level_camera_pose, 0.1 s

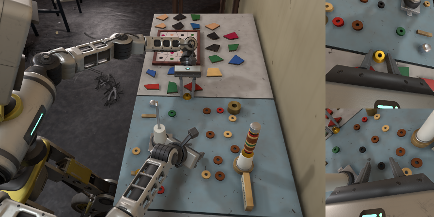R 63 798 531, 45 71 55, 77 0 -63, 53. L 60 836 840, -6 71 -70, -100 0 9, 37. Base. Camera 848, -4 74 67, 100 5 0
R516700383545571555577500437053 L515709460494571430400500509037 B500500500

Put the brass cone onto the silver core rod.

L515708460494571430400500508000
